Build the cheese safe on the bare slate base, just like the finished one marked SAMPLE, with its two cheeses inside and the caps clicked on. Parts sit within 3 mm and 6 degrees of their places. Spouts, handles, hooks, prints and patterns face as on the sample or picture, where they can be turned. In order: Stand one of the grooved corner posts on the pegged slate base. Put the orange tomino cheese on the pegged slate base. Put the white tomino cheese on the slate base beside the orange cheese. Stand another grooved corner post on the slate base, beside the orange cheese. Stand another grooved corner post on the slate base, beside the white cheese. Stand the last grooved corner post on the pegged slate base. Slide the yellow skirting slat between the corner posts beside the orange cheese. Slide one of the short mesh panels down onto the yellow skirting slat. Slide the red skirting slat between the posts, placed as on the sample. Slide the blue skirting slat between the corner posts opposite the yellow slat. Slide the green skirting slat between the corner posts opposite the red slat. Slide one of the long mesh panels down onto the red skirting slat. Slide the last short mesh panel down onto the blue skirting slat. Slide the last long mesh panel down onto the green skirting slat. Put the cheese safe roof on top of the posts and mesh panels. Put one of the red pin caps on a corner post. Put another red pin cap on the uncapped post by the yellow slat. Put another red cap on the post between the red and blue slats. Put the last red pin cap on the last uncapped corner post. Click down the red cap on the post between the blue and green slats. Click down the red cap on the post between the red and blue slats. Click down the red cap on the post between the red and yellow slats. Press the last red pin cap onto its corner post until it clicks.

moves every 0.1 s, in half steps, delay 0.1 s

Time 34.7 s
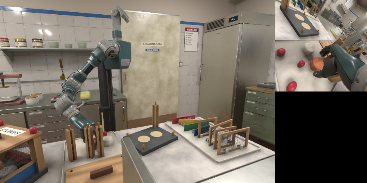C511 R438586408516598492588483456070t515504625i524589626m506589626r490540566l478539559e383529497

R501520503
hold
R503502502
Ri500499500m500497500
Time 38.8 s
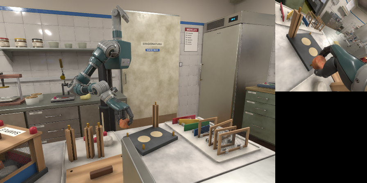C511 R481571427515599493588483456049t515511625i524574626m506574626r490542558l479541553e392536495

R592528479
R570536481
R546538486
R522534495
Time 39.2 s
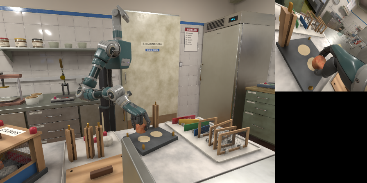C511 R500577422515599493588483456049t515511625i524574626m506574626r490542558l479541553e408543487

R504524500
R498512503
R498504503t501508499l500500499
hold
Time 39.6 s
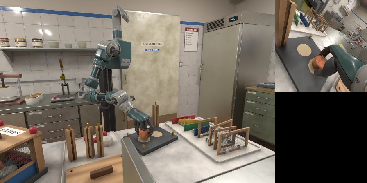C511 R503583421516599493588483456049t515511625i524574626m506574626r490542558l479541553e412544487

hold
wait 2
R498496503
R496496502
hold
